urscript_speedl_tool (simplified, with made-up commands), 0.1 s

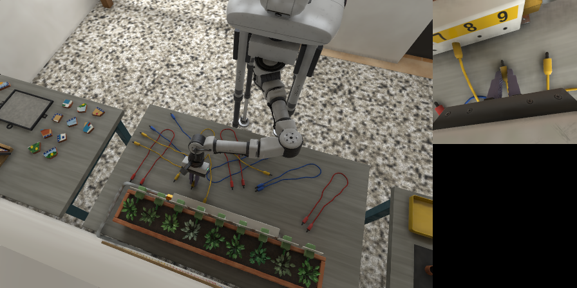R -136 1153 403, -15 90 -40, -93 1 35, 12. Base. Camera 1169, -3 89 46, 100 3 0

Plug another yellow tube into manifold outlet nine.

speedl(in_tool([0.033, -0.001, -0.072, 0.00, 0.00, 0.00]), a=5)
rq_move(254)
set_base([0.000, 0.000, 0.00])
